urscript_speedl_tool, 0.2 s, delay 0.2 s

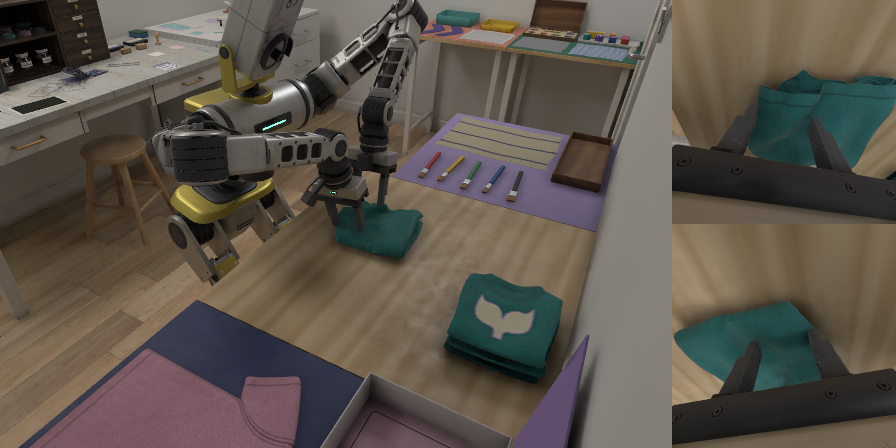R 32 614 919, 21 97 13, -86 12 49, 55. L 83 613 1022, -7 97 -25, 83 -9 -55, 59. Base. Camera 660, 0 56 83, 100 -1 0

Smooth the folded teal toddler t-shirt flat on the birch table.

speedl(in_tool([0.002, 0.007, 0.025, 0.02, 0.00, -0.02]), a=5) # right
rq_move(127) # right
speedl(in_tool([0.008, -0.007, 0.026, -0.01, -0.04, 0.04]), a=5) # left
rq_move(119) # left
set_base([0.000, 0.000, 0.00])
